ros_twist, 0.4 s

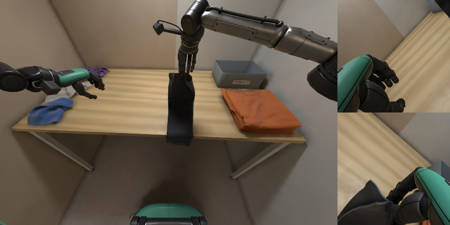R 617 -57 259, -7 1 -100, 100 -5 -7, 0, tips 15 38 124, 21 52 126, 6 52 125, -12 47 122, -28 49 109. L 522 295 225, 32 -13 -94, -85 39 -35, 31, tips 15 -24 124, 21 -69 125, 4 -69 125, -13 -70 122, -28 -72 109. Base. Head 0 39. Camera 139 0 499, 69 0 -72, 0 -100 0

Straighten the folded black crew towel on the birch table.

right_twist: {linear: {x: 0.028, y: 0.001, z: -0.021}, angular: {x: 0.00, y: 0.03, z: 0.00}}
right_gripper: {position: 0.000}
right_thumb: {thumb_x: 0.000, thumb_y: 0.000, thumb_z: 0.000}
right_index: {index_x: 0.000, index_y: 0.000, index_z: 0.000}
right_middle: {middle_x: 0.000, middle_y: 0.000, middle_z: 0.000}
right_ring: {ring_x: 0.000, ring_y: 0.000, ring_z: 0.000}
right_little: {little_x: 0.000, little_y: 0.000, little_z: 0.000}
left_twist: {linear: {x: 0.000, y: 0.000, z: 0.000}, angular: {x: 0.00, y: 0.00, z: 0.00}}
left_gripper: {position: 0.031}
left_thumb: {thumb_x: 0.000, thumb_y: 0.000, thumb_z: 0.000}
left_index: {index_x: 0.000, index_y: 0.000, index_z: 0.000}
left_middle: {middle_x: 0.000, middle_y: 0.000, middle_z: 0.000}
left_ring: {ring_x: 0.000, ring_y: 0.000, ring_z: 0.000}
left_little: {little_x: 0.000, little_y: 0.000, little_z: 0.000}
cmd_vel: {linear: {x: 0.000, y: 0.000}, angular: {z: 0.000}}
head: {pan: 0.00, tilt: 0.00}
